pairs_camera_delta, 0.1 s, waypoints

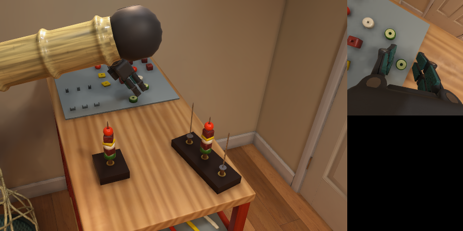R -145 -114 1382, 38 54 75, 55 51 -66, 52. Base. Camera 803, 5 -81 -59

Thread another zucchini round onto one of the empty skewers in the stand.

position x=-1 y=+16 z=+12 rotation rx=+0.7 ry=+0.0 rz=+0.2 | base forward=+0 left=+0 turn_left=+0.0
